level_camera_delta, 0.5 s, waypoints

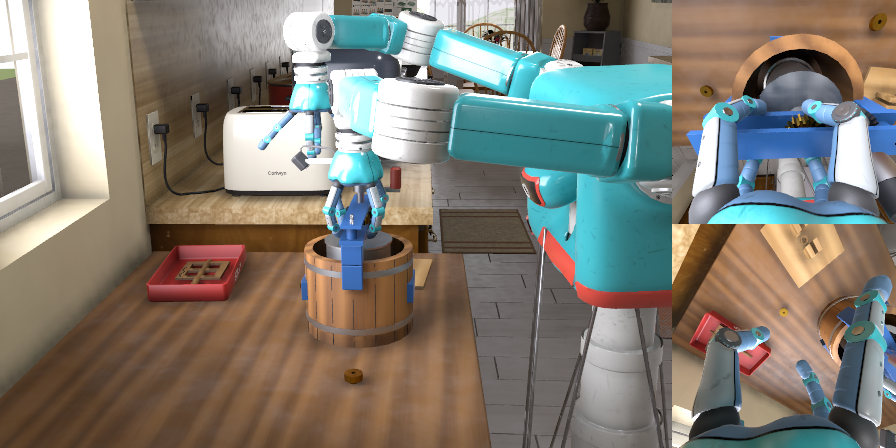R -47 273 1437, 1 100 0, -11 0 -99, 46, tips 0 -30 123, 93 0 111, 0 30 123, -97 0 108. L 24 354 1216, 0 100 4, -60 -3 80, 54, tips 0 34 123, 34 0 122, 0 -33 122, -33 0 122. Base. Camera 534, -1 28 96, 100 3 0

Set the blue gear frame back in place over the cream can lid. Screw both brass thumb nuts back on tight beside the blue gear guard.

R476595479500500500500t500500500i503500497m500500500r501500500 L500485500501500500504t500501500i501500500m500498500r498500500 B500500500
